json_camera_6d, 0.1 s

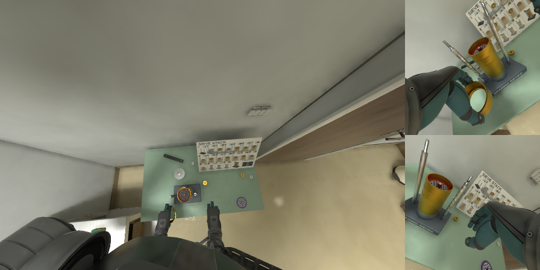R 49 432 768, 6 28 96, -2 -96 29, 24, tips 15 28 125, 24 67 125, 7 67 125, -10 40 66. L -198 474 794, -7 36 93, 3 93 -36, 75, tips 15 -2 125, 24 -92 126, 6 -92 125, -10 -42 56. Base. Head 14 69. Camera 1847, 0 -36 -93
{"right": {"position": [0.049, 0.432, 0.768], "rotation": [-0.998, 0.034, 0.051, -0.018, -0.958, 0.285], "gripper": 0.024, "thumb": [0.015, 0.028, 0.125], "index": [0.024, 0.067, 0.125], "middle": [0.007, 0.067, 0.125], "ring": [-0.010, 0.040, 0.066]}, "left": {"position": [-0.198, 0.474, 0.794], "rotation": [0.997, -0.002, 0.081, 0.032, 0.932, -0.362], "gripper": 0.075, "thumb": [0.015, -0.002, 0.125], "index": [0.024, -0.092, 0.126], "middle": [0.006, -0.092, 0.125], "ring": [-0.010, -0.042, 0.056]}, "base": [0.000, 0.000, 0.000], "head": [0.248, 1.200]}

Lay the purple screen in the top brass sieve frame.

{"right": {"position": [0.100, 0.438, 0.796], "rotation": [-0.998, 0.030, 0.058, -0.012, -0.959, 0.284], "gripper": 0.024, "thumb": [0.015, 0.028, 0.125], "index": [0.024, 0.067, 0.125], "middle": [0.007, 0.067, 0.125], "ring": [-0.010, 0.041, 0.066]}, "left": {"position": [-0.161, 0.456, 0.754], "rotation": [0.997, 0.011, 0.075, 0.017, 0.933, -0.360], "gripper": 0.060, "thumb": [0.016, -0.022, 0.124], "index": [0.024, -0.083, 0.127], "middle": [0.006, -0.081, 0.124], "ring": [-0.010, -0.042, 0.056]}, "base": [0.000, 0.000, 0.000], "head": [0.248, 1.200]}
